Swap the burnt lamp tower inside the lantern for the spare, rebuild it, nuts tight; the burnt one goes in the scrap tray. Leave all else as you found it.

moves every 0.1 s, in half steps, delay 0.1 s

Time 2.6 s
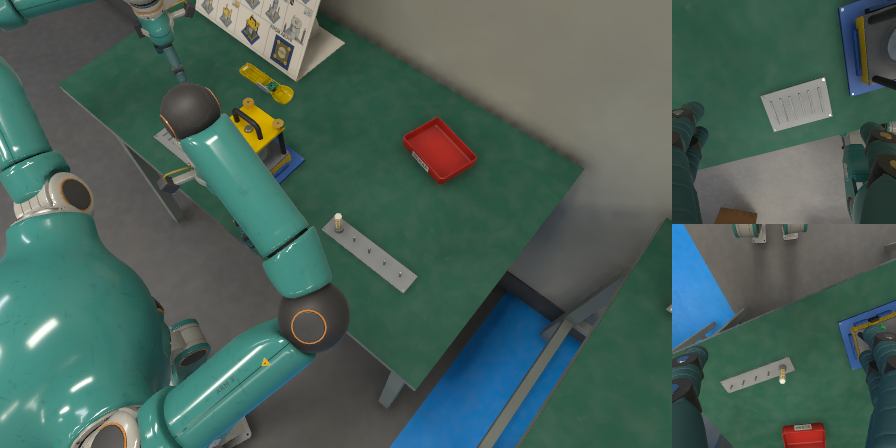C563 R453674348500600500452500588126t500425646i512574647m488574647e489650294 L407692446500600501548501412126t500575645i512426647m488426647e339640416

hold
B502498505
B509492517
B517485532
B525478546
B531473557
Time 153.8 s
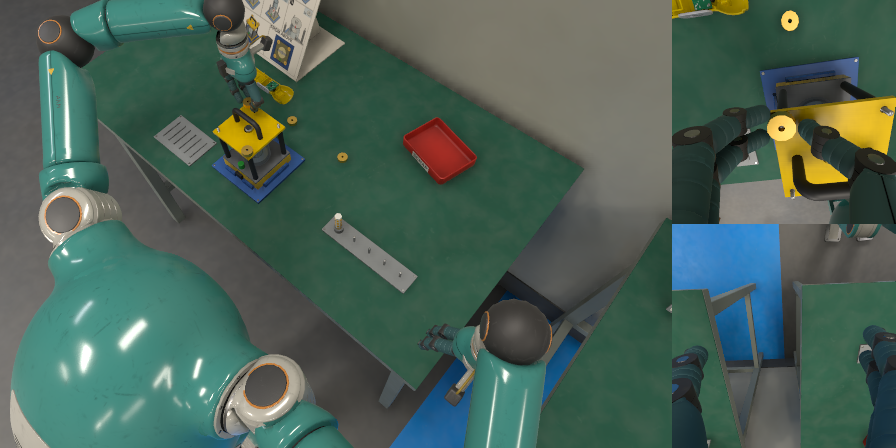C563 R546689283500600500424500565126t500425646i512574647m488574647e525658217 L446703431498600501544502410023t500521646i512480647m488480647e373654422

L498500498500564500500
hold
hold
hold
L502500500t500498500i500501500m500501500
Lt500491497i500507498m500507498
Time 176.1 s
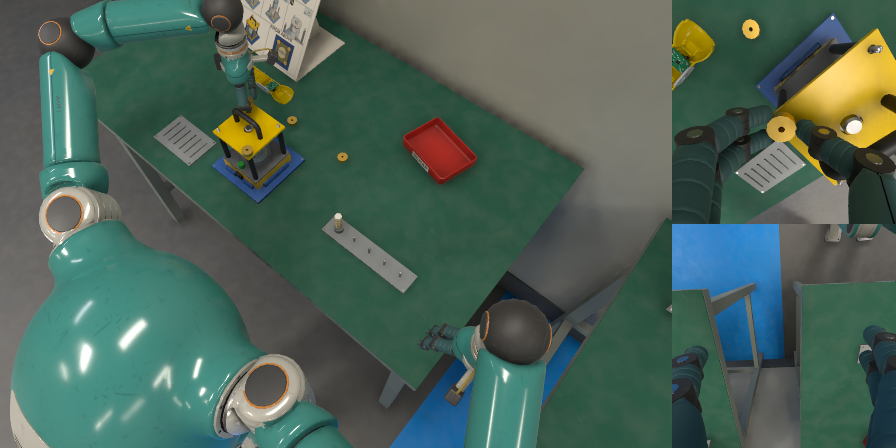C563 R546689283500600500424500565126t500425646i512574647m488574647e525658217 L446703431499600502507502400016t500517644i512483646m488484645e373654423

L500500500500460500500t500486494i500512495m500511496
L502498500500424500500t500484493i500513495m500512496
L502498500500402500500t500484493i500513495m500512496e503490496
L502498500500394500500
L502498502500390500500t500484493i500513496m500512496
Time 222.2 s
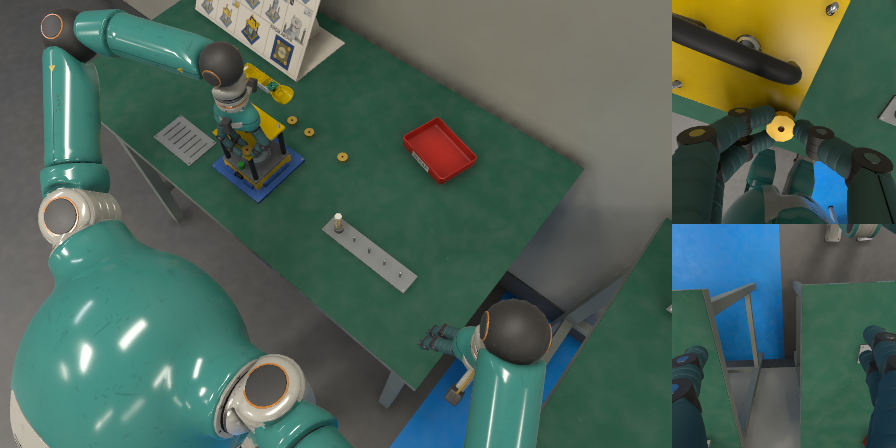C563 R546689283500600500424500565126t500425646i512574647m488574647e525659217 L449703398499600501600501492013t500516644i512485646m488485646e378648420

L500500502498390500500t500485494i500512496e495484491
L500500502498390500500t500487495i500511496m500509497
L500498502500398500500t500488495i500510496m500508497
L500500500500436502500t500489496i500509497m500507498
L500500500t500490496i500508497
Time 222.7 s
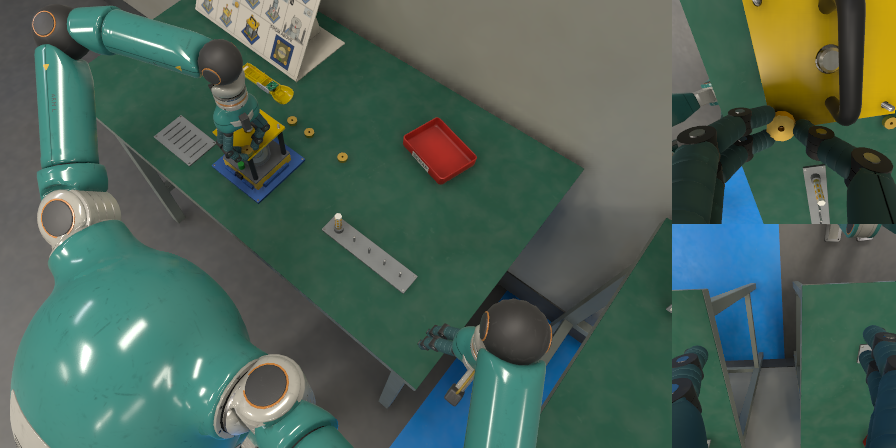C563 R546689283500600500424500565126t500425646i512574647m488574647e525659217 L449703399499600500576500565014t500516645i512485646m488485646e377645419

L500500500500498500500m500506498
Lt500491497i500507498
Lt500492497m500505498
hold
Li500506498
Lt500493498
Lm500504499
hold
L500502500t500493497
Lt500494498i500505499
Lt500497499i500502499m500502499
Lt500500501i500501500m500501500
L500502500500522500500t500502500i500499500m500498500
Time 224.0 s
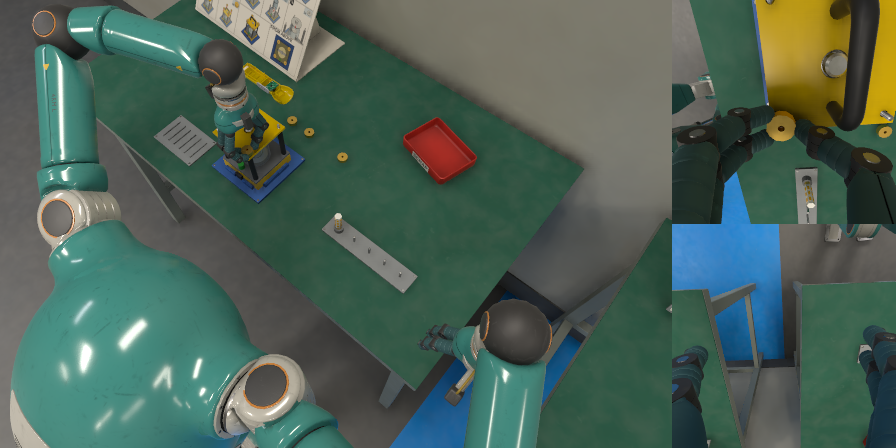C563 R546689283500600500424500565126t500425646i512574647m488574647e525659217 L449703399499600500575500566015t500517645i512484646m488484646e377645419

L500502498500560500500t500503500i500497500m500497500e502502502
L500502498500588500500i500497500
L500500498500602500500m500498500
L500500498500610498500t500501500e503512505
L500500498500610498500
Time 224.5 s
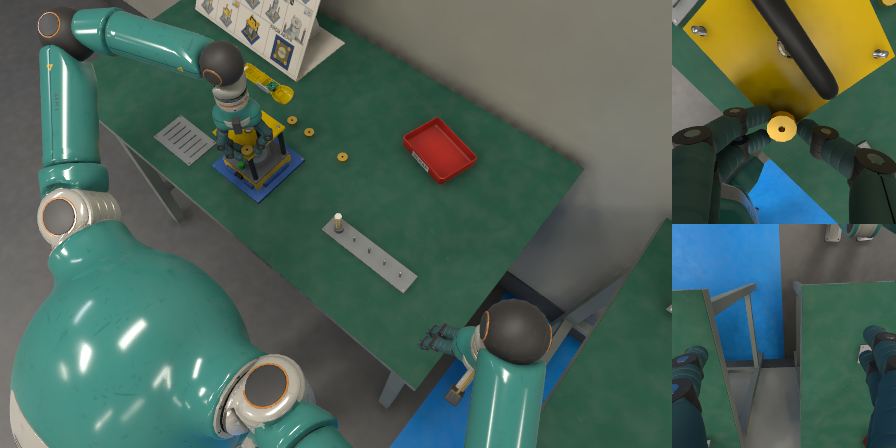C563 R546690283500600500424500565126t500425646i512574647m488574647e525658216 L449703398499600501598501481022t500520645i512481646m488481646e378647420

L498498498500610500500t500501500m500499500
L498500500500610500500t500501500e503510505
L500500500500610500500i500499500
L498500500500610498500
L498500500500586498500m500499500
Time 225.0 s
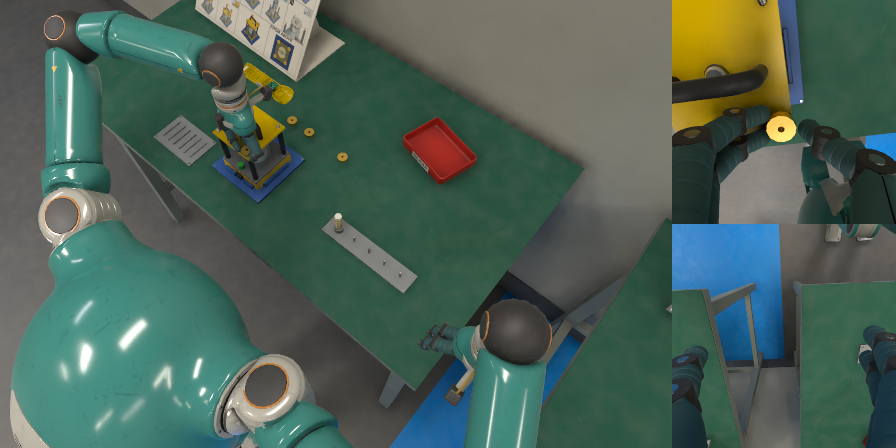C563 R546689283500600500424500565126t500425646i512574647m488574647e525659217 L449703398499600501543502410023t500521645i512480646m488480646e379651422

L498500500500540500500
hold
hold
Lt500496500i500504500m500503500
L502500500m500504500
Lt500499500i500501500m500501500
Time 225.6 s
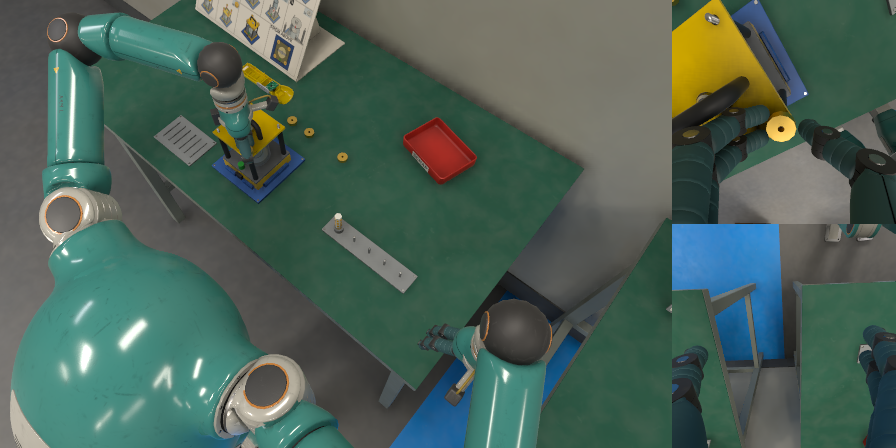C563 R546689283500600500424500565126t500425646i512574647m488574647e525659217 L449703398499600501527501404021t500519645i512481647m488481646e379652422

L500500500500492500500t500493497i500506498m500505498e498494498
L500500500500460500500t500483493i500513495m500512496e497488495
L502500500500424500500t500477489i500518493m500517494
L502498500500402500500t500479490
L502498502500392500500e497486493
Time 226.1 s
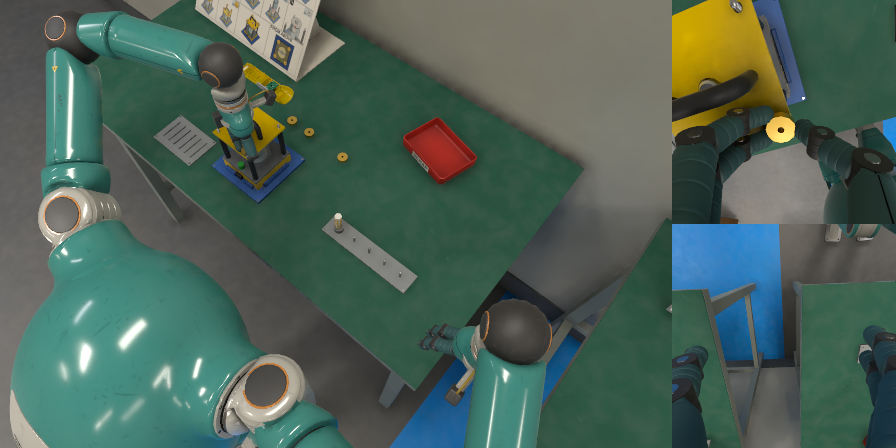C563 R546689283500600500424500565126t500425646i512574647m488574647e525658216 L449703398499600501562502421015t500516644i512484646m488484646e379650422

L502498502500390500500t500482492i500515494m500514495
L500498502500390500500t500483493i500514495m500513496
L500498502500390500500t500484493m500512496e495486493
L500498502500390500500i500513496m500511496
L500500500500390500500t500485494i500512496
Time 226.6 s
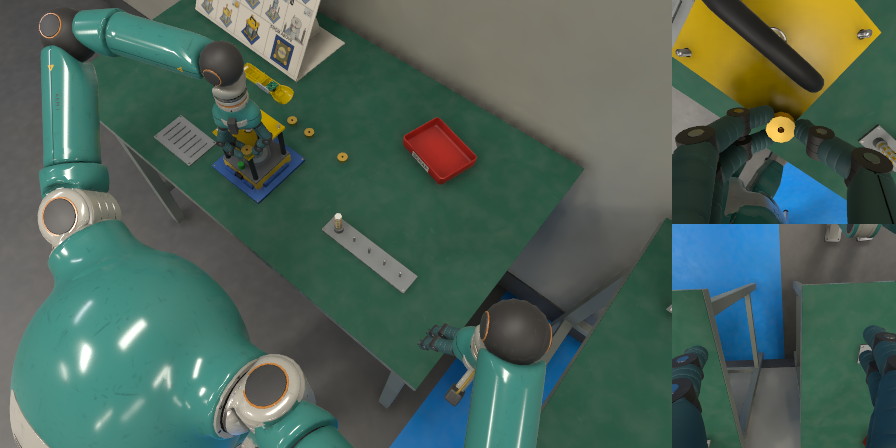C563 R546689283500600500424500565126t500425646i512574647m488574647e525658216 L449703399499600501599501513015t500516645i512484646m488484646e378646420

L500500500500398500500t500487494i500511496m500510496e495486491
L500498500500436500500t500488495i500510496m500509497
L500498500500476500500m500508497
hold
Lt500488496i500509497
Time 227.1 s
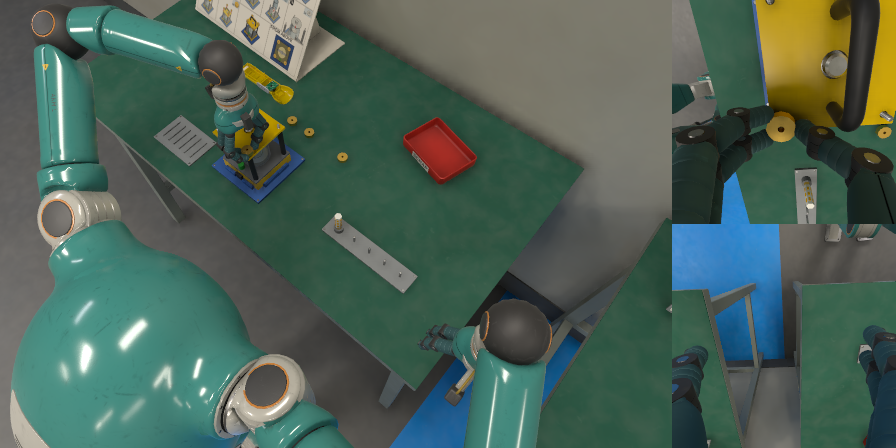C563 R546689283500600500424500565126t500425646i512574647m488574647e525659217 L449703399499600501575500567015t500516645i512483646m488484646e377645419

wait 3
L500498498t500490496m500507498
Lt500491497i500508498m500506498
Lt500492497i500507498
Lm500505498
Lt500493497i500506498m500504498
Lt500496499i500503499m500502499
Lt500499500i500501500m500501500
L500500498500522500500t500501500i500498500m500499500
L502500498500560500500t500503500i500497500m500497500
L500500498500590500500
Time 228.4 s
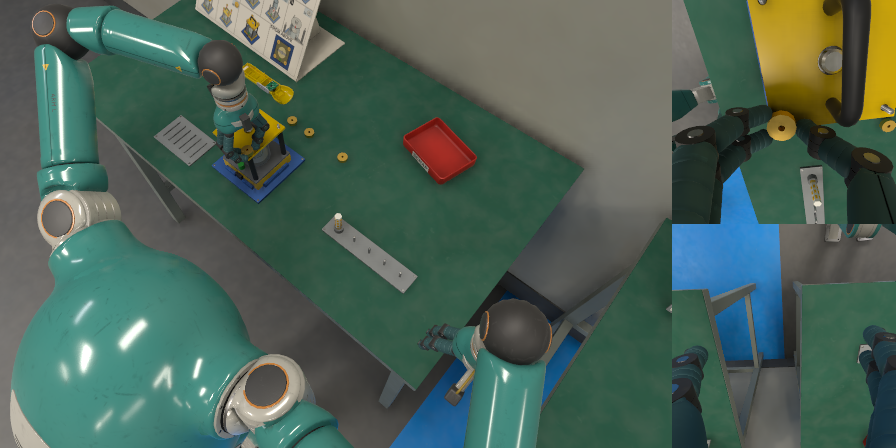C563 R546689283500600500424500565126t500425646i512574647m488574647e525659217 L449703398499600501591500541021t500519646i512480647m488482646e377646419

L500500500500604500500m500498500e505508505
L500500500500608500500t500502500
L500500498500610500500
L498502498500610500500m500499501e503512505
L498500498500610500500
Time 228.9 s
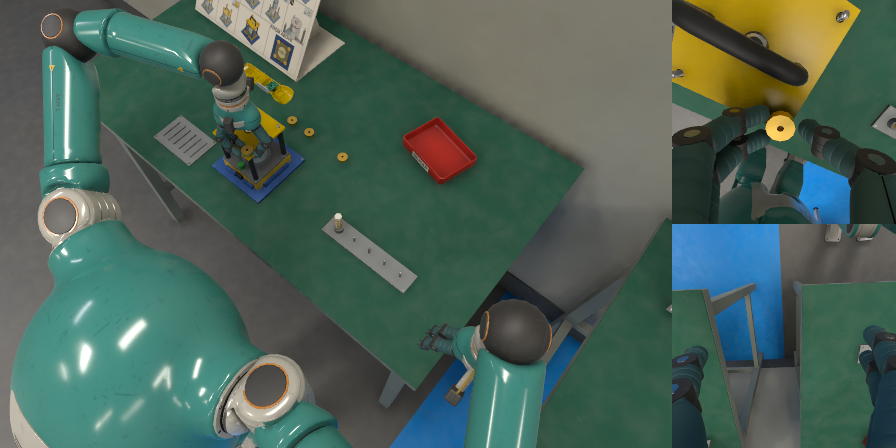C563 R546690283500600500424500565126t500425646i512574647m488574647e525659217 L449703398499600501588501452024t500521646i512480647m488481646e379649421

L498498500500610500500
L498500500500610500500e501512506
L498502500500584498500
L498500500500542498500
L500500500
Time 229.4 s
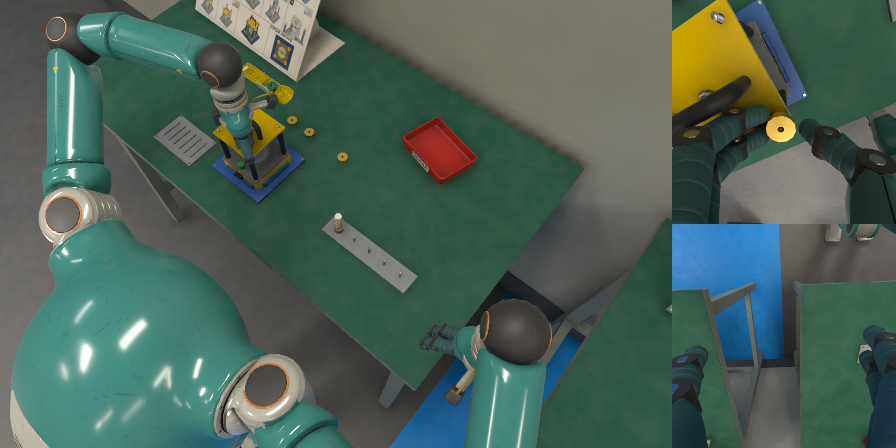C563 R546689283500600500424500565126t500425646i512574647m488574647e525659217 L449703398500600501526502404024t500521646i512480647m488480647e379652422

hold
hold
Lt500497499i500503499m500503499
Lt500487496i500510497m500511497
L500500500500498500500t500496499i500503499m500503499
L500500500500492500500t500488495i500509497m500511496
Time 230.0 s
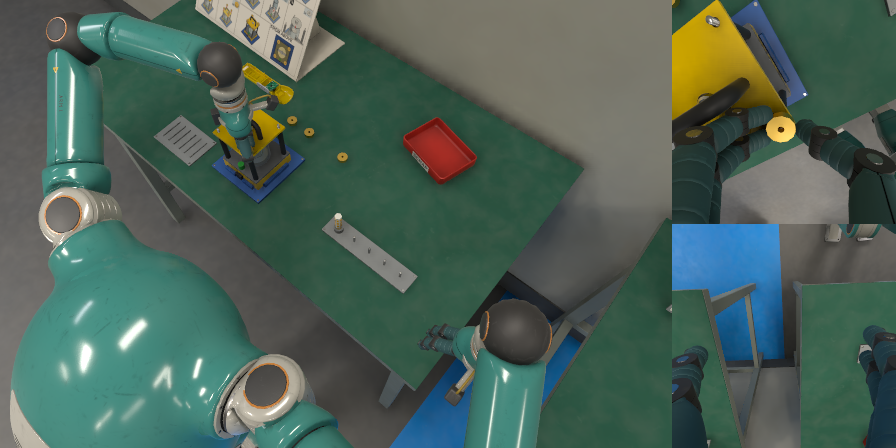C563 R546689283500600500424500565126t500425646i512574647m488574647e525659217 L449703398500600501527501404016t500516644i512484646m488483646e379652422

L500500500500460502500t500481490i500515494m500517493
L502500500500422502500e499488496
L502500500500402500500t500486494i500511496m500512496
L502498502500394500500t500488496i500509497m500510497
L502498502500392500500i500510497e497486493
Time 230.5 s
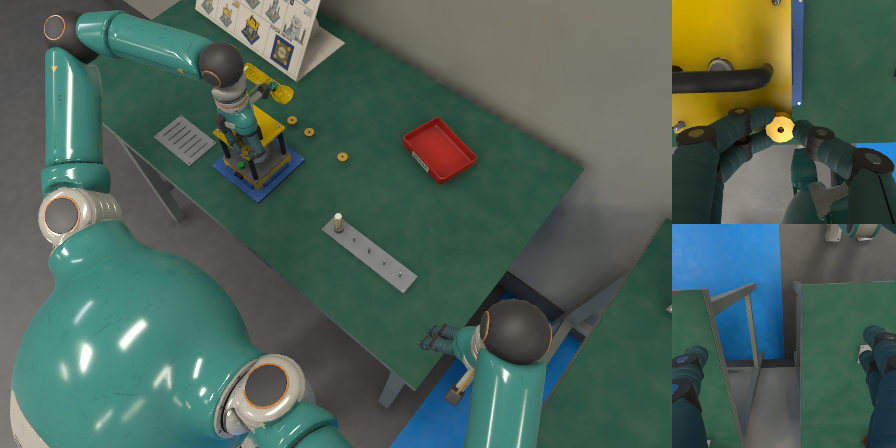C563 R546689283500600500424500565126t500425646i512574647m488574647e525659217 L449703398499600501588501452013t500515644i512485645m488484646e379649421

L502500502500390500500t500486494m500511496
L500500502500388500500t500485493i500512496m500513495
L500500502500390500500e495484491
L500500500500390500500t500486494
L500500500500398500500t500487494i500511496m500511496
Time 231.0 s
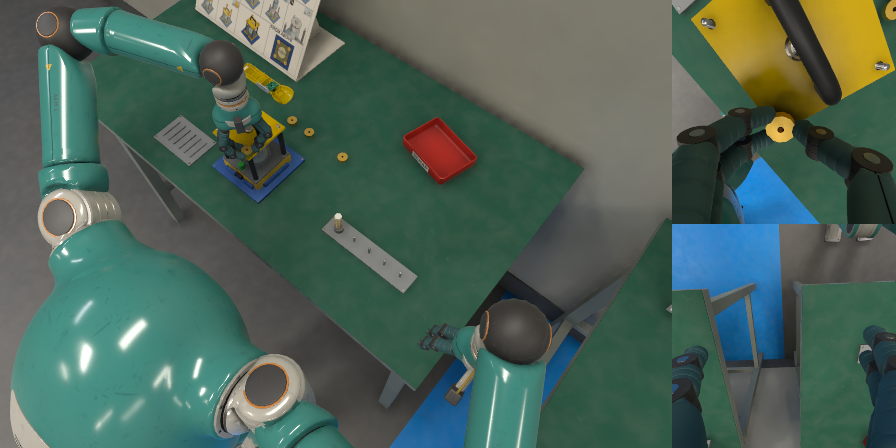C563 R546689283500600500424500565126t500425646i512574647m488574647e525659217 L449703399499600501586500551013t500515644i512485646m488485646e377645419

L500500500500438500500t500488495i500510496
L500500500500478500500m500510496
Lt500491496i500507497m500508497
Lt500493497i500506498m500506498
Lt500495498i500504499m500504499
Lt500498500i500502500m500502500
L500500498500508500500t500501500i500499500m500499500
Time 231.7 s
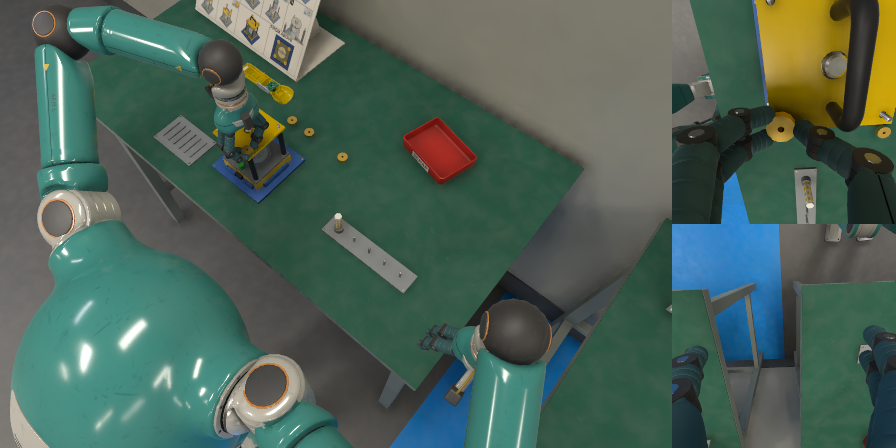C563 R546689283500600500424500565126t500425646i512574647m488574647e525659217 L449703399499600501575500566014t500516644i512484646m488484646e377645419

L500500498500540500500t500502500i500498500m500498500
L502500498500578500500e504504503
L502500498500598500500
L500500498500606500500
L500502498500610500500e503512507
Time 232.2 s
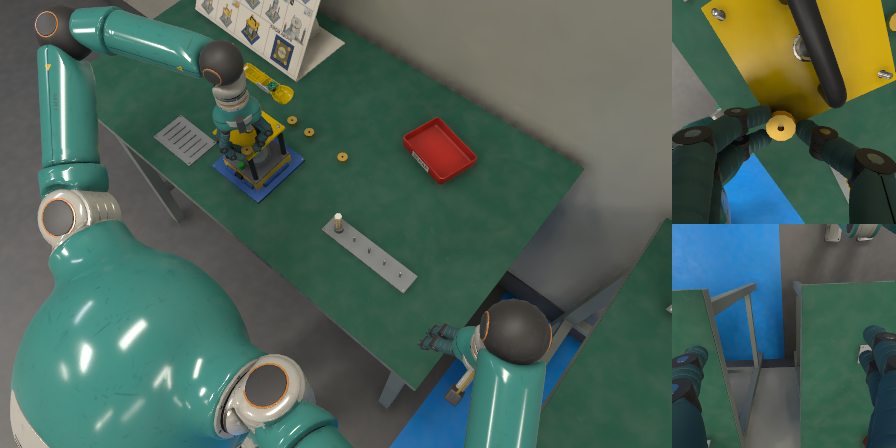C563 R546689283500600500424500565126t500425646i512574647m488574647e525659217 L449703398499600501600501503019t500518644i512481646m488482646e378647420

L500500498500610500500i500501499
L498500498500610500500
L498500500500610500500e501512506
L498500500500610498500
L498500500500602498500e499510504
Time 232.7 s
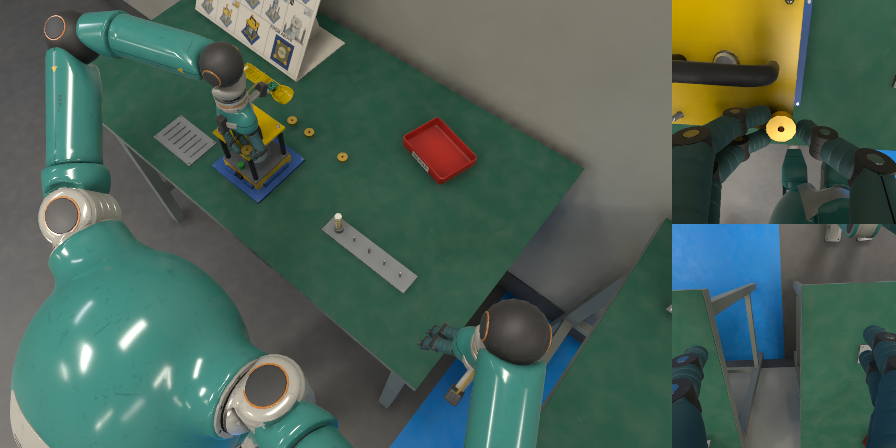C563 R546689283500600500424500565126t500425646i512574647m488574647e525658217 L449703398499600501553502415019t500518644i512482645m488482646e379651422

L500500500500564500500
L500500500500522500500
hold
hold
hold
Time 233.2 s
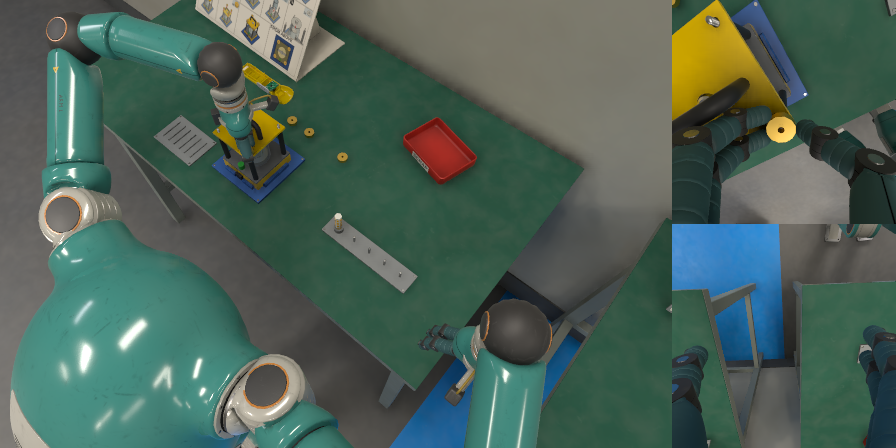C563 R546689283500600500424500565126t500425646i512574647m488574647e525658217 L449703398499600502527502404018t500518645i512482646m488482646e379651422

Lt500498501i500501501m500502500
Lt500496499i500502500m500504499
Lt500485494i500511497m500513496
L500500500500492500500t500475487i500520492m500521491
L500500500500458500500i500519492
L500500500500422500500m500519492
L502498502500402502500t500479490i500516494m500517493e499484494
L502498502498394502500t500481491i500515494m500516494
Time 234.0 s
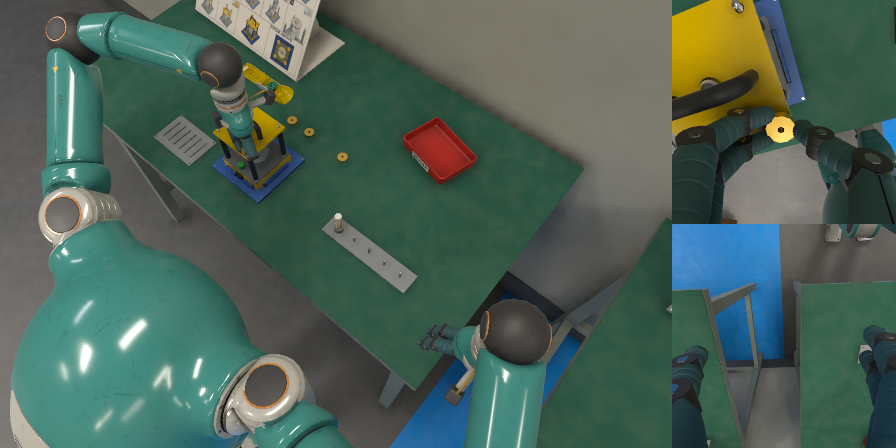C563 R546689283500600500424500565126t500425646i512574647m488574647e525658216 L449703398499600502562502422013t500515644i512485645m488485646e379650421

L502498502500392500500t500481492i500514495m500515495
L500498502500390500500t500482492i500513495e495486493
L500500502500388500500t500483493m500514495
L500500502500390500500t500484493i500512496m500513495
L500500500500390500500t500485494i500511496m500512495e495484491
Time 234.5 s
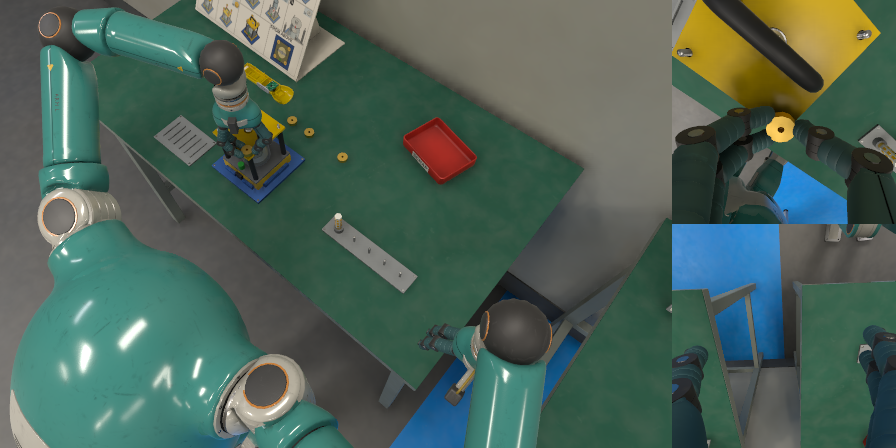C563 R546689283500600500424500565126t500425646i512574647m488574647e525658216 L449703399499600501599501513014t500516644i512484645m488485646e378647420

L500500500500398500500t500486495i500510497m500511496
L500500500500436500500t500487495i500509497m500510496
Lt500488495
Lt500489495i500508497m500508497
L500500498500500500500t500490496i500507497
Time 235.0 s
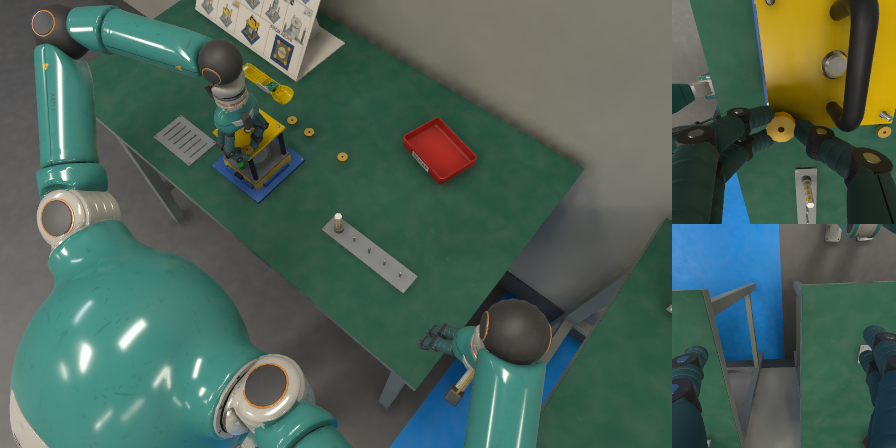C563 R546689283500600500424500565126t500425646i512574647m488574647e525658216 L449703399499600501575500566015t500516645i512484645m488485646e377645419

Lt500491496m500507497
Lt500493497i500505498m500505498
Lt500497499i500502499m500502499
L500500500500508500500t500501500i500499500m500499500
L500500498500542500500t500502500i500498500m500498500
L500500498500578500500t500502500i500498500m500497500
L500500498500598500500m500498500e505510505
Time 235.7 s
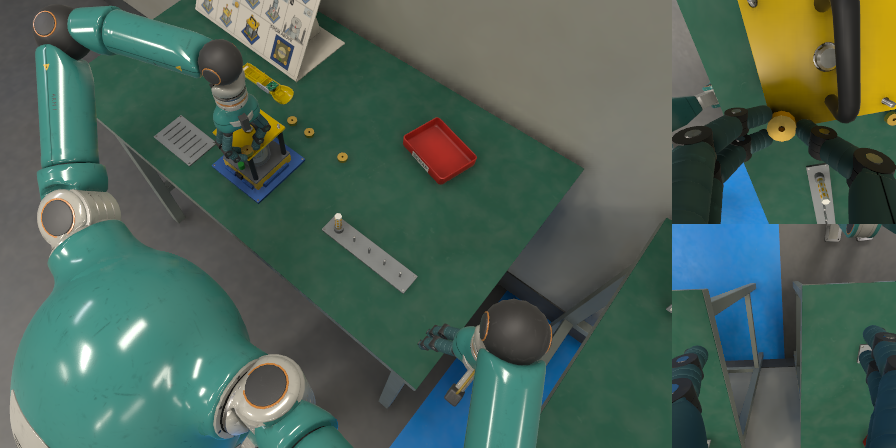C563 R546689283500600500424500565126t500425646i512574647m488574647e525658216 L449703398499600500595501532020t500519645i512481646m488482646e377646420

L500500498500604500500
L500500498500608500500e503508505
L500500498500610500500i500501500
L500500498500610498500i500501500m500499500
L498500500500610498500t500501500i500500501e499514506
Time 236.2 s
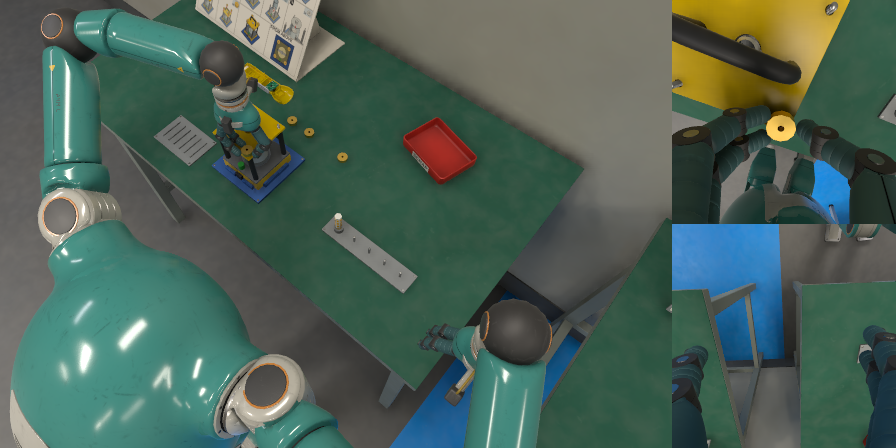C563 R546689283500600500424500565126t500425646i512574647m488574647e525658217 L449703398499600501582501443021t500519645i512481646m488481646e379649421

L498500502500610500500m500499500
L498500500500604500500m500499500e499508504
L500500498500564500500t500501500i500499500
L498500500500522500500
hold
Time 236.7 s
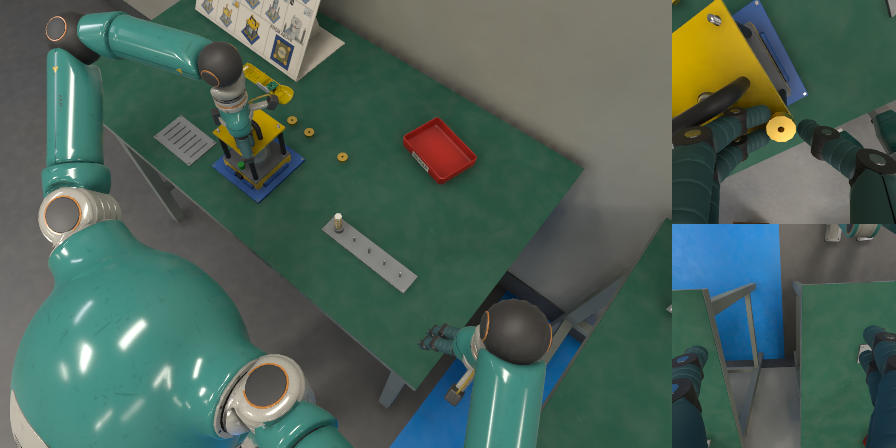C563 R546689283500600500424500565126t500425646i512574647m488574647e525658217 L449703398499600501526501403023t500521645i512480647m488480646e379651422

L500500500t500501500
Lt500497500i500504500m500504500
Li500503499m500502499
L500500500500498500500t500488496i500510497m500510497
Lt500499500i500501500m500501500
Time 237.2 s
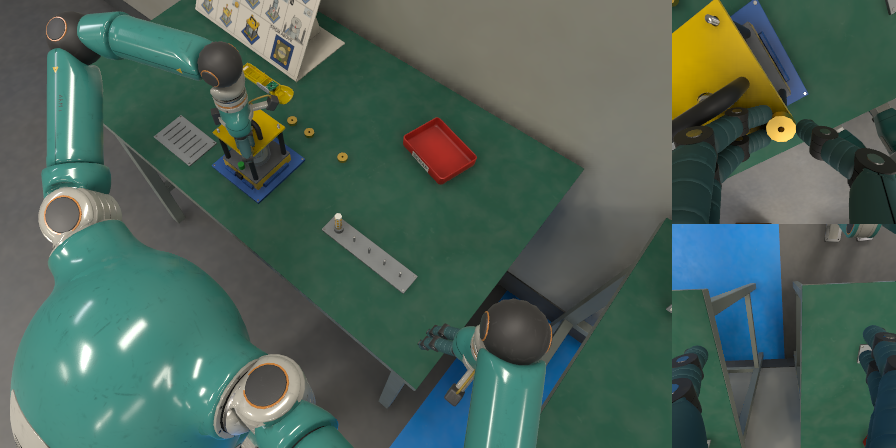C563 R546689283500600500424500565126t500425646i512574647m488574647e525658217 L449703398499600501527501404018t500518645i512483646m488482646e379651422

L500500500500492500500t500490496i500509497m500509497
L500500500500460500500t500480491i500516494m500516494
L502500500500424500500t500476488i500520492m500520492
L502500502500402500500t500479489i500517493m500517493
L502500502500392500500t500480490m500515494e499484492
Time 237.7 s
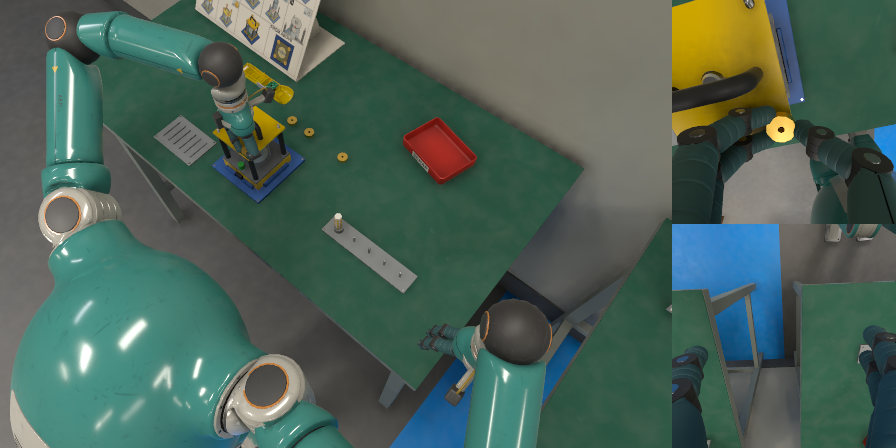C563 R546689283500600500424500565126t500425646i512574647m488574647e525658217 L449703398499600501569501428013t500515644i512485645m488485645e379650422

L502500502500390500500t500482492i500515495m500514495
L500498502500390500500t500483493i500514495m500513496
L500500502500390500500t500484493i500513495m500512496e495486493
L500500502500390500500t500485493i500512495m500511496
L500500502500390500500t500487494i500511496m500510496
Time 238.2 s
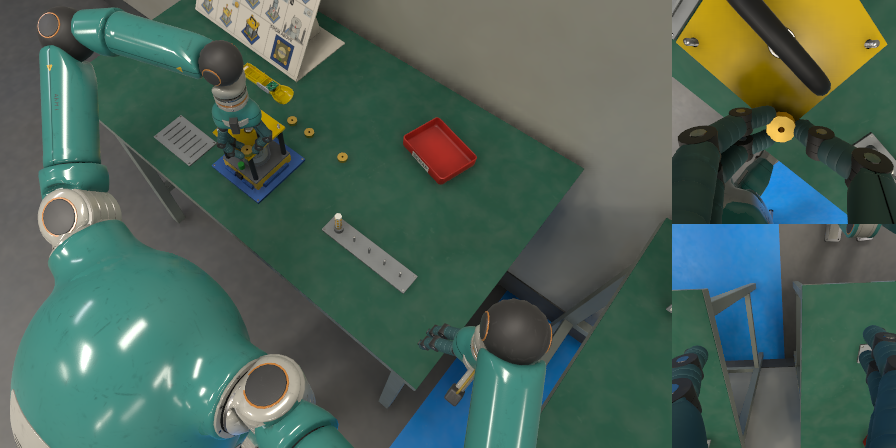C563 R546689283500600500424500565126t500425646i512574647m488574647e525658217 L449703399499600501595500533013t500516644i512485646m488485646e378646420

L500500502500398502500t500488496i500510497m500509497e497486493
L500500500500436500500t500489496i500509497m500508497
L500500500500478500500
Lt500490496i500508497m500507498
Lt500491497i500507498m500506498
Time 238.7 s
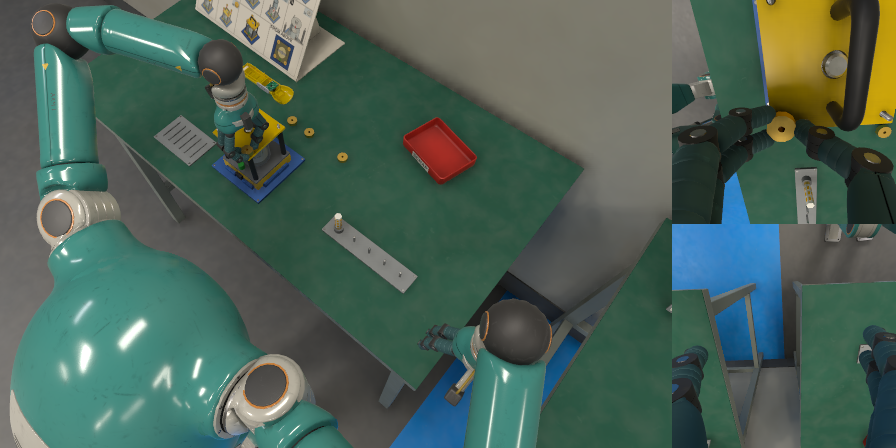C563 R546689283500600500424500565126t500425646i512574647m488574647e525658216 L449703399499600501575500566014t500516645i512485646m488485646e377645419

Lt500492497i500506498m500505498
Lt500493497
L500502500t500494498i500505498
Lm500504499
Lt500493498i500506498m500505499
Lt500492497m500505498
hold
Lt500493497m500505498
Lt500496499i500503499m500503499
Lt500501500i500501500m500500501
L500502500500522500500t500502500i500498500m500498500
L500502500500560500500t500503500i500497500m500497500
L500502500500590500500
L500500498500602500500e503508505
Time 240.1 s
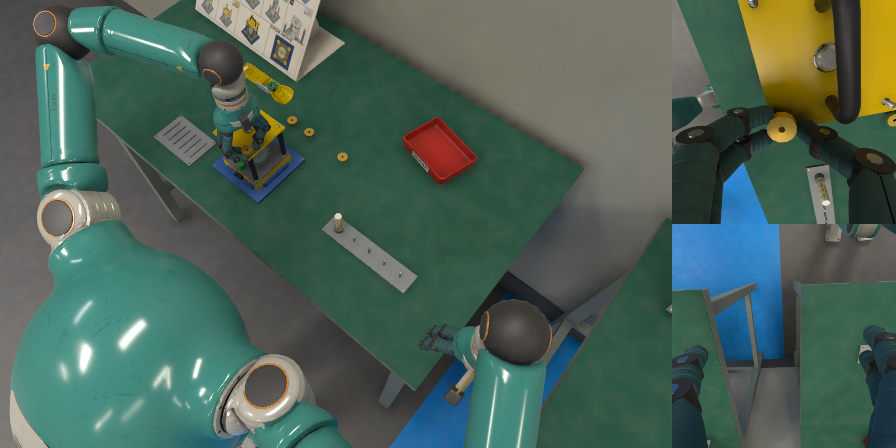C563 R546689283500600500424500565126t500425646i512574647m488574647e525658216 L449703399499600501591501541020t500519645i512482646m488482646e378647420

L500500498500608500500i500499500
L500500498500610498500t500501500i500499500m500499500
L500500498500610498500i500498500e501510504
L498500498500608500500m500499500
L498500498500610500500
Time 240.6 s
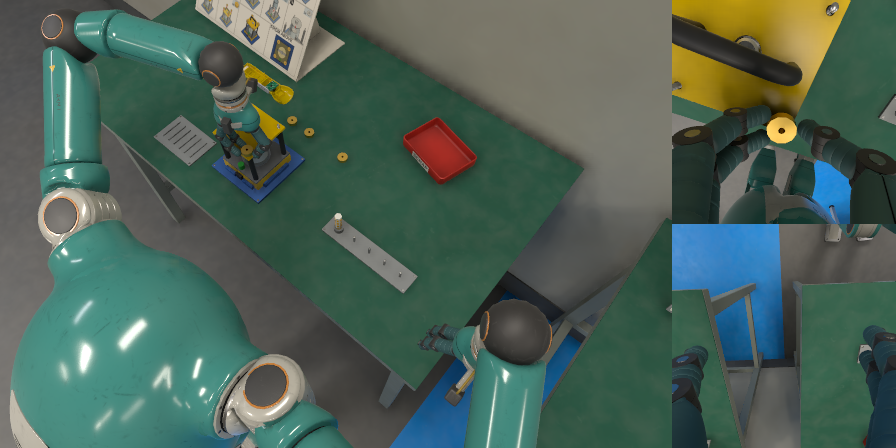C563 R546689283500600500424500565126t500425646i512574647m488574647e525658216 L449703398499600501577502436023t500521645i512480646m488481646e378649421

L498500500500612500500t500501500e501510504
L498500500500586500500
L500500500500540500500
hold
L500500500
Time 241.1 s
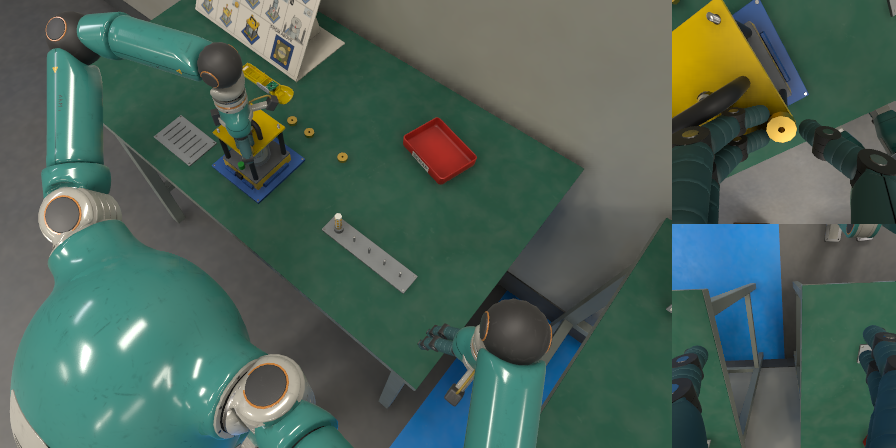C563 R546689283500600500424500565126t500425646i512574647m488574647e525658216 L449703398499600502527502404024t500521645i512480646m488480646e379651422

L500500500500500500500
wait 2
Lt500496500i500504500m500504500
L500498500
L500498500500498500500
L500498500500492500500t500493497i500506498m500505498
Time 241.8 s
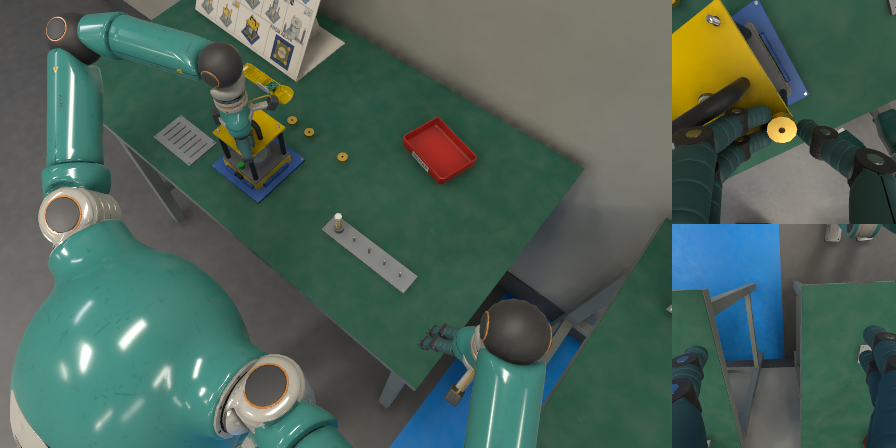C563 R546689283500600500424500565126t500425646i512574647m488574647e525658217 L449703398499600502527502404019t500519645i512482647m488483646e379651422

L500500500500462500500t500482492i500514495m500513495
L500500500500430500500t500475488i500520492m500519492
L502498500500414500500t500478489i500518492m500517493
L502498500500408500500t500479490i500517493m500516494e497486493
L502498502500406500500t500481491i500515494m500514495
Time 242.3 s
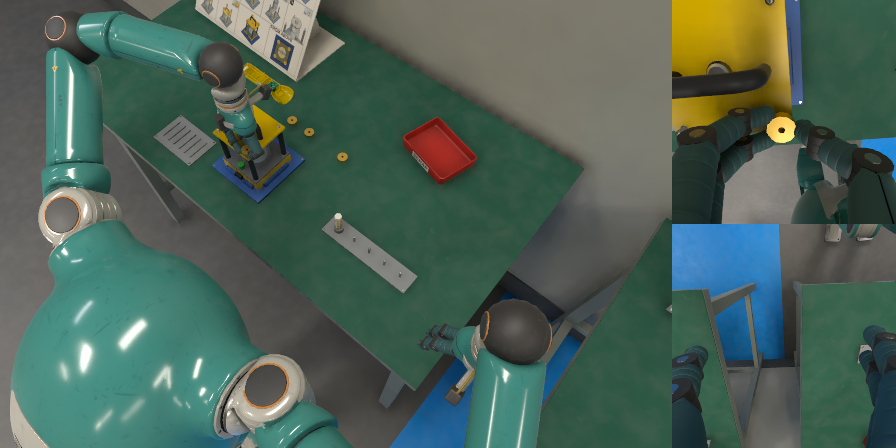C563 R546690283500600500424500565126t500425646i512574647m488574647e525659217 L449703398499600501583502445013t500516644i512485646m488486645e379649421

L500498502500406500500t500482492i500514494m500513495
L500498502500406500500t500484493i500513495m500512495e495486493
L500500502500414500500m500512496
L500498500500446500500t500485494i500512496m500511496
L500498500500480500500i500511496
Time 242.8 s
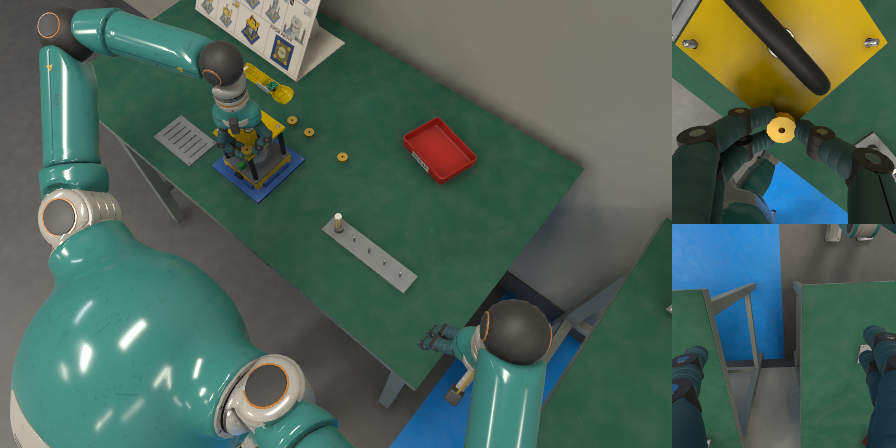C563 R546689283500600500424500565126t500425646i512574647m488574647e525659217 L449703398499600501600501508014t500516644i512485646m488485646e378647420

Lt500486494m500510496
L500500500500500500500t500487495i500511496
Lt500490496i500508497m500507497
Lt500497499i500503499m500502499
L500500500500508500500t500501500i500499500m500499500
L500500500500538500500t500502500i500498500m500498500
L500500498500570500500t500502500i500498500m500498500
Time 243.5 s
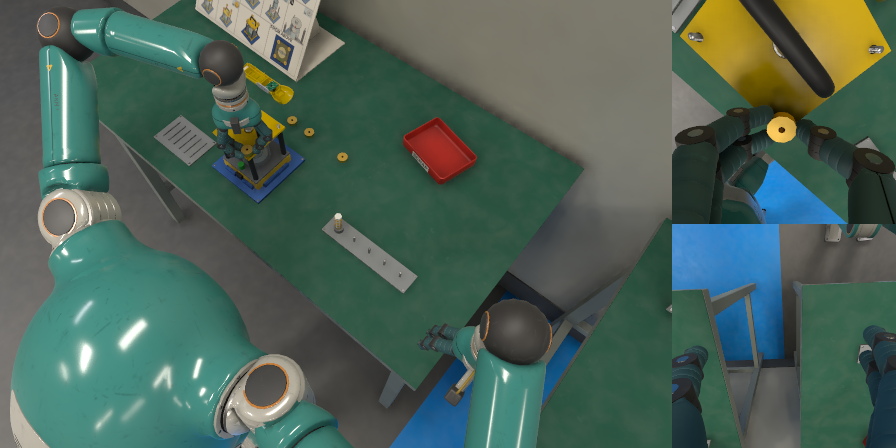C563 R546689283500600500424500565126t500425646i512574647m488574647e525659217 L449703398499600501600501498018t500518645i512482646m488484646e378647420

L500500498500586500500e504504503
L500500498500592500500m500499500
L498500500500594498500
L498502500500594498500
L498500500500594500500e501510504
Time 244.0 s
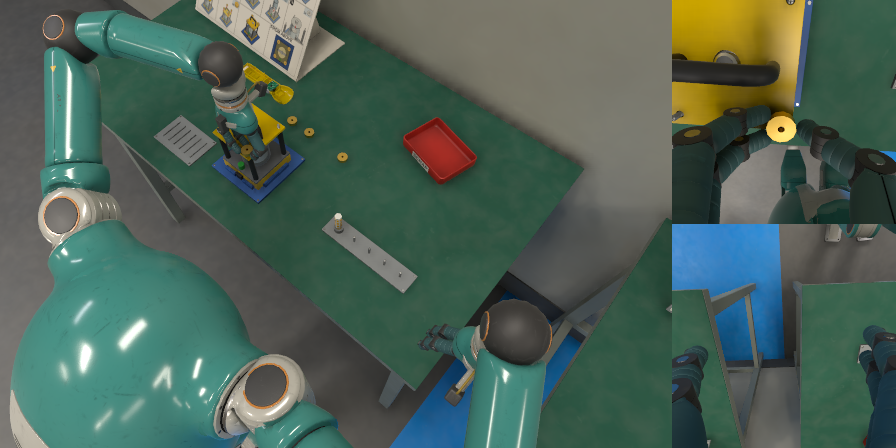C563 R546689283500600500424500565126t500425646i512574647m488574647e525658216 L449703398499600501557502418020t500519645i512481646m488482646e378651422

L498500498500588500500t500501500i500499500m500499500
L500500500500556500500m500498500
hold
hold
Lt500501500
